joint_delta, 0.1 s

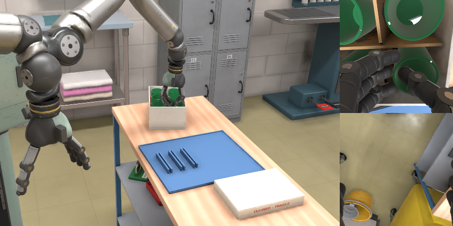R joints 130 19 -104 118 -71 32 100, 409 -36 1052, 0 0 -100, 0 100 0, 126, tips 0 -75 145, 23 74 147, 0 74 147, -23 74 147. L joints 16 121 -89 87 -25 34 -68, 63 768 843, -7 -3 -100, 81 58 -7, 6, tips 0 11 144, 23 -5 144, 0 -13 146, -23 -5 144. Torso joints 688. Base. Camera 1080 -439 1569, -58 69 -44, 75 66 3

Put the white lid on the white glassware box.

R500501500501500500500500 L496518507508495510498501t500499500i500501500m500498500r500499500 B500500500
